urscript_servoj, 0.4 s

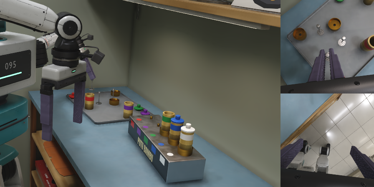R joints 149 19 -135 98 -36 74 -133, 424 -121 260, 0 0 -100, 0 -100 0, 128. L joints 104 136 -78 61 95 -90 -60, -1 794 128, 46 13 -88, 28 -96 0, 11. Torso joints 374. Base. Camera 911 -870 637, -34 89 -29, 92 38 9
servoj([2.5990, 0.3280, -2.3577, 1.7026, -0.6223, 1.2910, -2.3184]) # right
rq_move(0) # right
servoj([1.8153, 2.3799, -1.3587, 1.0612, 1.6595, -1.5695, -1.0445]) # left
rq_move(232) # left
set_torso([0.374])
set_base([0.000, 0.000, 0.0000])

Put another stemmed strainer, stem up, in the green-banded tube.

servoj([1.7985, 2.3067, -1.3446, 1.2645, 1.6649, -1.5538, -0.7941]) # left
rq_move(255) # left
set_base([0.000, 0.000, 0.0002])
